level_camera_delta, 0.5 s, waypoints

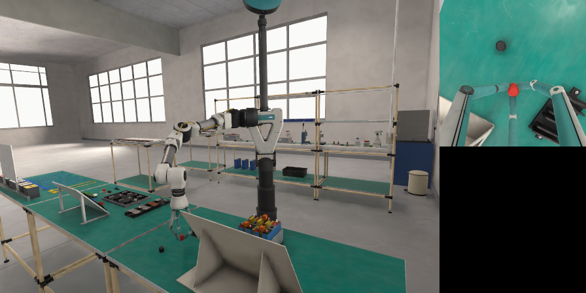R -203 563 1045, 0 100 0, 59 0 81, 18, tips 0 -14 199, 14 8 199, -14 8 199. Base. Camera 622, -1 14 99, 100 4 0

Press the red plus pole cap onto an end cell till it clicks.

R645429509501502500485t500506499i491494497m507496497 B500500500
